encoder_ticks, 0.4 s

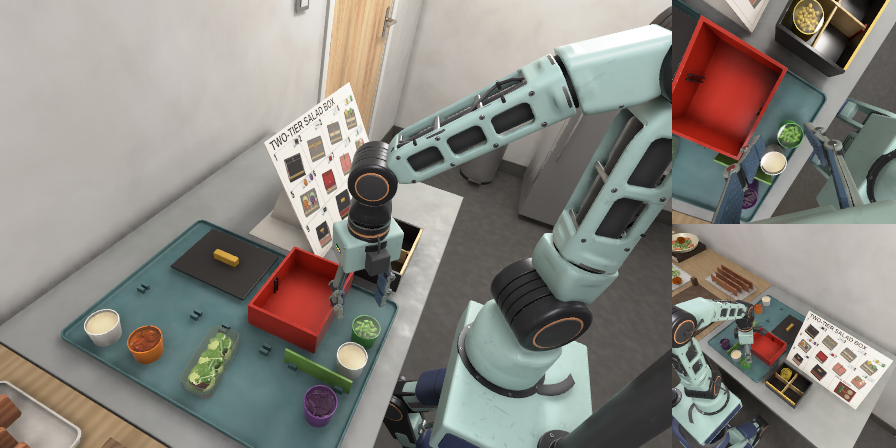R joints -33 -6 -23 137 -6 53 59, 288 26 101, -8 -6 -100, -71 -70 10, 70. Torso joints 302. Base. Camera 207 493 663, 24 -73 -64, -91 -40 12
1677,1982,1791,3612,1977,2652,2724,70,302,0,0,2048

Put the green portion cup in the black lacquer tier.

1677,1979,1793,3614,1975,2652,2727,70,302,-13,2,2044
